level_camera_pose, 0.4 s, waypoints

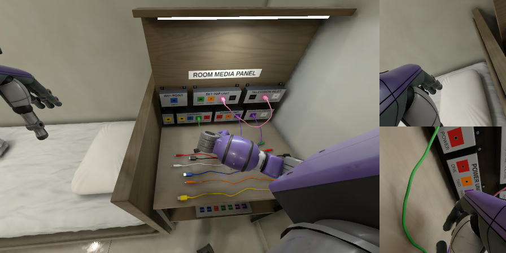R 200 540 387, 64 76 -7, 18 -6 98, 10, tips 18 30 106, 17 65 108, 6 44 74, -10 40 66. L -320 189 216, 0 100 0, 45 0 -89, 96, tips 15 12 123, 21 -106 124, 4 -106 125, -13 -107 122. Base. Head -27 46. Camera 1376, 0 72 70, 100 0 0
R550635347564576493518494598010t500500500i500500500m500500500r500500500 L420547304500600500545500411096t500500500i500500500m500500500r500500500 B500500500 E500500

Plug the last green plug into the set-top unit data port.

R549636346564577493518494598010t500499501
